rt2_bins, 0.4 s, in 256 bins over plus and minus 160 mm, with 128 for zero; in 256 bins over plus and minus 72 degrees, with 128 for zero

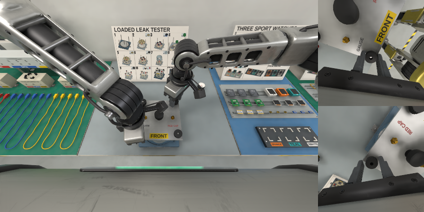R 371 -71 148, 0 0 -100, -74 67 0, 40. L 229 69 147, 0 0 -100, -99 -16 0, 29. Base. Head 0 58. Camera 109 0 522, 53 0 -85, 0 -100 0

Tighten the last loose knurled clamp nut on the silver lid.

0 128 128 128 128 128 134 214 128 127 128 129 128 122 163 128 128 128 128 128
